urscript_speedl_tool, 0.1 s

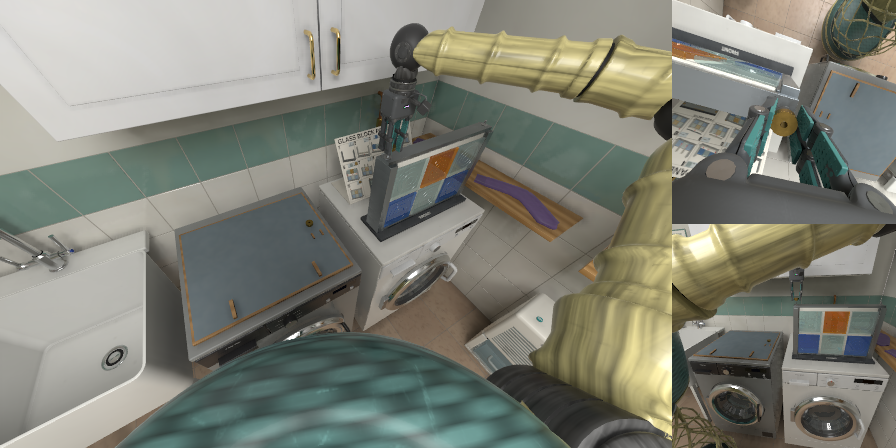R 165 344 628, 0 100 0, -87 0 -50, 28. Base. Head -8 48. Camera 1589, 0 75 67, 100 0 0

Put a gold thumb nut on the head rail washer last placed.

speedl(in_tool([0.008, 0.005, 0.022, 0.00, 0.00, 0.00]), a=5)
rq_move(210)
set_base([0.000, 0.000, 0.00])
set_head([0.00, 0.00])
